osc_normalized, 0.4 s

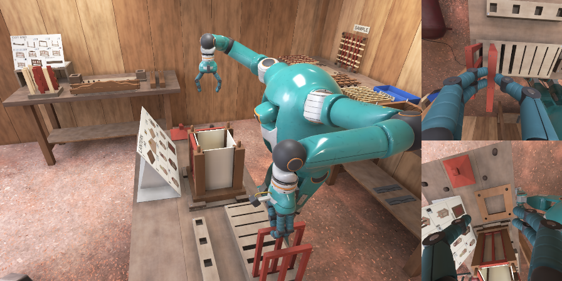R 357 -280 292, 0 1 -100, -99 15 0, 73, tips 0 -46 146, 12 45 146, -12 45 146. L 340 551 207, 0 0 -100, 1 -100 0, 8, tips 0 12 144, 12 -13 146, -12 -13 146. Base. Camera 599 964 766, -17 -83 -53, -98 20 -1

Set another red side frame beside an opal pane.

[0.000, 0.000, 0.000, 0.000, 0.000, 0.000, -0.17, 0.000, 0.000, 0.000, 0.000, 0.000, 0.000, 0.000, 0.000, 0.000, 0.086, -0.364, 0.355, -0.041, 0.014, -0.324, 1.00, 0.000, 0.000, 0.000, 0.000, 0.000, 0.000, 0.000, 0.000, 0.000, 0.000, 0.000, 0.000]
